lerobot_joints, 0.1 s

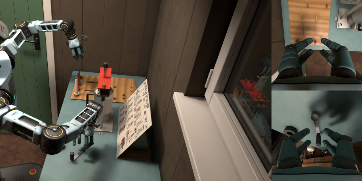R joints 80 46 -92 95 -89 104 -71, 418 -242 848, -36 -19 -92, 52 -85 -3, 34, tips 19 -25 131, 19 25 131, -19 25 131, -19 -25 131. L joints 117 70 -97 104 -83 87 -71, 506 321 1066, 33 -9 -94, -26 -97 0, 20, tips 19 18 131, 19 -18 131, -19 -18 131, -19 18 131. Torso joints 647. Base. Camera 263 -1161 1870, 34 75 -57, 94 -33 13
{"right_j1.pos": 80.1, "right_j2.pos": 45.7, "right_j3.pos": -91.6, "right_j4.pos": 94.8, "right_j5.pos": -88.8, "right_j6.pos": 103.8, "right_j7.pos": -71.3, "right_grip.pos": 30, "right_thumb_x.pos": 18.6, "right_thumb_y.pos": -25.2, "right_thumb_z.pos": 131.4, "right_index_x.pos": 18.6, "right_index_y.pos": 25.0, "right_index_z.pos": 131.4, "right_middle_x.pos": -18.6, "right_middle_y.pos": 24.8, "right_middle_z.pos": 131.2, "right_ring_x.pos": -18.6, "right_ring_y.pos": -25.2, "right_ring_z.pos": 131.3, "left_j1.pos": 117.0, "left_j2.pos": 70.4, "left_j3.pos": -96.8, "left_j4.pos": 104.2, "left_j5.pos": -83.3, "left_j6.pos": 86.9, "left_j7.pos": -70.7, "left_grip.pos": 18, "left_thumb_x.pos": 18.6, "left_thumb_y.pos": 18.3, "left_thumb_z.pos": 130.8, "left_index_x.pos": 18.6, "left_index_y.pos": -18.0, "left_index_z.pos": 130.9, "left_middle_x.pos": -18.6, "left_middle_y.pos": -18.1, "left_middle_z.pos": 131.3, "left_ring_x.pos": -18.6, "left_ring_y.pos": 18.1, "left_ring_z.pos": 130.9, "t1.pos": 646.7, "forward.pos": 0.0, "left.pos": 0.0, "turn_left.pos": 0.0}

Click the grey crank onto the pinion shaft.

{"right_j1.pos": 80.1, "right_j2.pos": 43.2, "right_j3.pos": -92.9, "right_j4.pos": 96.0, "right_j5.pos": -93.3, "right_j6.pos": 102.5, "right_j7.pos": -75.9, "right_grip.pos": 30, "right_thumb_x.pos": 18.6, "right_thumb_y.pos": -25.1, "right_thumb_z.pos": 131.4, "right_index_x.pos": 18.6, "right_index_y.pos": 24.9, "right_index_z.pos": 131.4, "right_middle_x.pos": -18.6, "right_middle_y.pos": 24.8, "right_middle_z.pos": 131.3, "right_ring_x.pos": -18.6, "right_ring_y.pos": -26.0, "right_ring_z.pos": 131.1, "left_j1.pos": 117.0, "left_j2.pos": 70.4, "left_j3.pos": -96.8, "left_j4.pos": 104.2, "left_j5.pos": -83.2, "left_j6.pos": 86.9, "left_j7.pos": -70.7, "left_grip.pos": 18, "left_thumb_x.pos": 17.8, "left_thumb_y.pos": 17.9, "left_thumb_z.pos": 130.8, "left_index_x.pos": 18.6, "left_index_y.pos": -17.7, "left_index_z.pos": 131.1, "left_middle_x.pos": -18.6, "left_middle_y.pos": -19.0, "left_middle_z.pos": 130.5, "left_ring_x.pos": -18.6, "left_ring_y.pos": 18.1, "left_ring_z.pos": 130.6, "t1.pos": 646.8, "forward.pos": 0.1, "left.pos": 0.0, "turn_left.pos": 0.0}
